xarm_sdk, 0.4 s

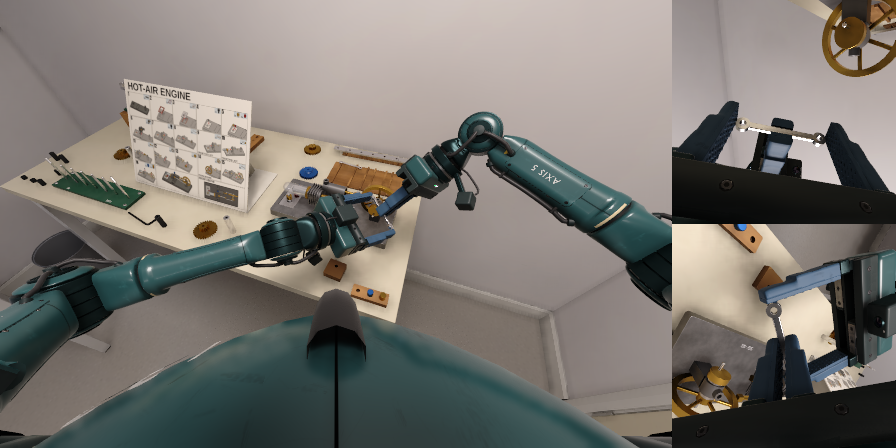R 464 -99 178, -11 66 -74, -48 62 62, 5. L 461 -84 165, 48 -84 -25, 87 43 26, 83. Base. Head 0 50. Camera 106 0 561, 64 0 -77, 0 -100 0
right.set_servo_cartesian([464.3, -99.3, 177.7, 140.1, 14.4, -153.8])
right.set_gripper_position(40)
left.set_servo_cartesian([460.7, -84.5, 165.1, 134.1, 69.1, 72.2])
left.set_gripper_position(645)
base.move(0.0, 0.0, 0.0)
head.move(0.1, 50.1)

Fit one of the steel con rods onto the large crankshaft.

right.set_servo_cartesian([463.8, -99.4, 177.6, 140.1, 14.4, -153.9])
right.set_gripper_position(133)
left.set_servo_cartesian([461.5, -84.4, 165.1, 134.1, 69.1, 72.3])
left.set_gripper_position(570)
base.move(0.0, 0.2, 0.0)
